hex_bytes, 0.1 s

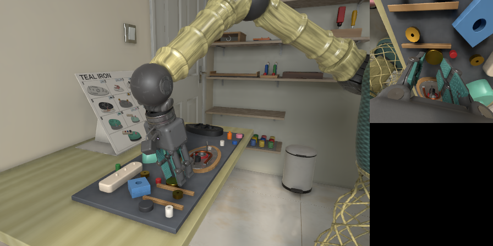R -20 263 531, 21 95 22, -74 0 68, 38. Camera 306, 0 25 97, 100 0 0

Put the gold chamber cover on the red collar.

800800800800800800B53
